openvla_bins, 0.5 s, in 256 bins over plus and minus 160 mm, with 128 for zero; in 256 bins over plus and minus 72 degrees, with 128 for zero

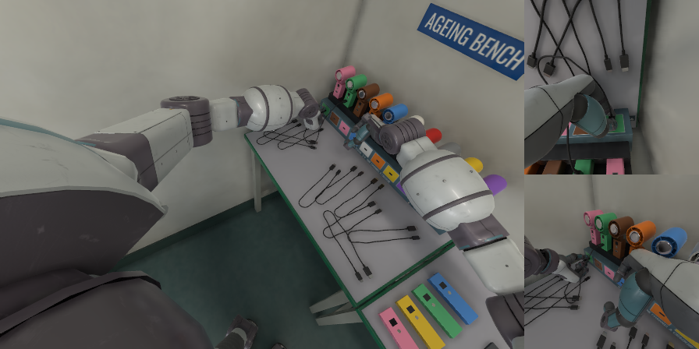R 331 -140 859, -42 27 87, 54 -70 48, 32, tips 24 22 136, 24 94 138, 9 54 93. L 275 -291 1045, 62 -51 60, -2 -77 -64, 0, tips 20 -47 152, 24 -69 155, 9 -55 82. Base. Camera 743, 0 -57 -82

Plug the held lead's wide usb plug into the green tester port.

128 128 128 128 128 128 69 128 128 128 128 128 128 128 128 128 128 128 128 128 128 128 32 127 141 130 125 112 130 128 129 133 128 128 128
